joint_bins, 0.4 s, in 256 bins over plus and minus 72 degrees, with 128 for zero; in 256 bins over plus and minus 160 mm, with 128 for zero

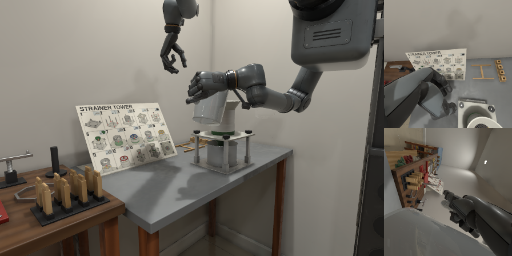R joints 21 13 -75 107 -49 -49 10, 432 187 304, 92 3 -39, 9 95 28, 0, tips 67 96 78, 25 45 63, 6 44 53, -14 42 48. L joints 99 55 -86 98 100 -73 94, 595 35 423, -37 -41 -84, -79 -34 52, 26, tips 17 -25 123, 25 -67 125, 6 -68 124, -13 -40 66. Torso joints 792. Base. Camera -35 775 312, 60 -79 -15, -80 -61 0

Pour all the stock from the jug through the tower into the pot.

122 134 135 135 120 140 145 0 128 128 128 128 128 128 128 128 128 128 128 128 128 128 128 128 128 128 128 68 128 128 128 128 128 128 128 128 128 128 128 128 128 128 128 128
